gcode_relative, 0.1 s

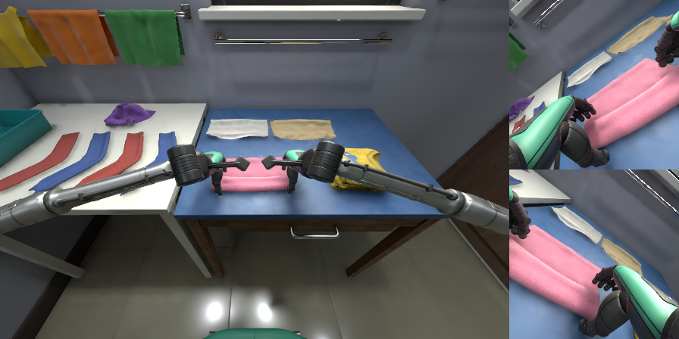R 554 -102 783, 9 7 -99, 100 2 9, 70, tips 15 4 124, 21 89 125, 4 89 125, -12 89 121, -28 91 109. L 547 100 783, 9 -7 -99, -100 -2 -9, 69, tips 15 -5 124, 21 -89 125, 4 -89 125, -13 -90 122, -27 -90 109. Base. Head 0 33. Camera 188 0 1204, 69 0 -72, 0 -100 0

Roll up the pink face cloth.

T1 G91 G1 X0.4 Y-0.3 Z-3.3 A0.0 B0.0 C0.0 S69.9
T2 G91 G1 X0.0 Y0.2 Z-3.7 A0.0 B0.0 C0.0 S69.7
